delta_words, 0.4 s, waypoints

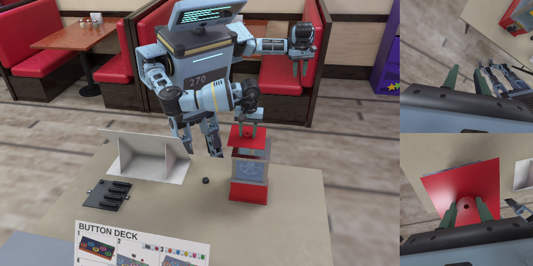R 166 743 1016, 0 100 1, -98 -1 22, 43. L 464 645 1369, 1 99 -17, -99 -1 -10, 36. Base. Camera 1074, -3 58 81, 100 5 0

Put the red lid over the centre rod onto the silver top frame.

R right 22 down 16 near 5 tipaway 0 close 10 L right 0 tipaway 0 B500500500
